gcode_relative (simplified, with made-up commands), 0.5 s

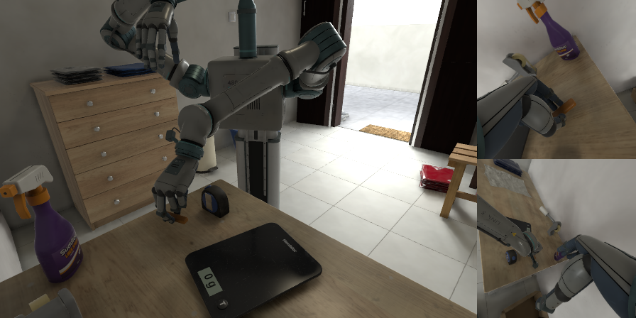R 415 -120 355, 0 0 -100, 100 9 0, 93, tips 15 -10 122, 21 103 119, 4 105 123, -13 105 119, -28 101 98. L 599 -68 44, 3 -1 -100, -96 28 -3, 14, tips 16 -33 121, 24 -62 123, 6 -61 122, -8 -29 65, -17 -31 57. Camera 1074 223 429, -87 -24 -43, -24 97 -4

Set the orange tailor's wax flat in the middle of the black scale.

T2 G91 G1 X30.6 Y92.0 Z10.6 A0.0 B0.0 C0.0 S0.4
T2 M100 (thumb) -0.4 -1.0 -0.3
T2 M100 (ring) 0.1 0.0 -1.4
